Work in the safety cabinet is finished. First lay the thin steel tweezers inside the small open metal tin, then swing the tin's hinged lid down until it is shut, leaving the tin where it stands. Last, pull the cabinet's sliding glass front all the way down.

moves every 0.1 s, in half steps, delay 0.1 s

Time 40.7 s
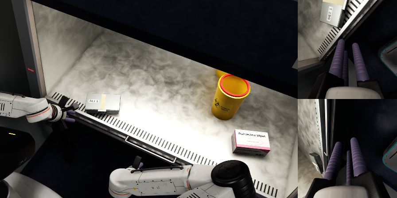C554 R507805373526580555561530427030e569699318 L430786425530585544551525418026e316705390

hold
hold
hold
hold
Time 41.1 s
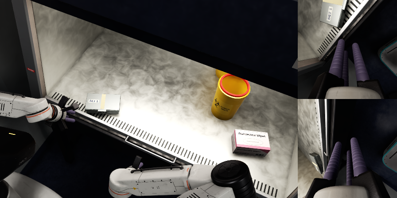C554 R507805373526580555561530427030e569699318 L430786425530585544551525418026e316705390

hold
hold
hold
hold
hold
hold
hold
hold
hold
hold
hold
hold
hold
hold
hold
hold
hold
hold
hold
hold
hold
hold
hold
hold
hold
hold
hold
hold
hold
hold
hold
hold
hold
hold
hold
hold
hold
hold
hold
hold
hold
hold
hold
hold
hold
hold
hold
hold
hold
hold
hold
R498498498
hold
hold
R502500498
hold
hold
hold
R500498498
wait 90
done
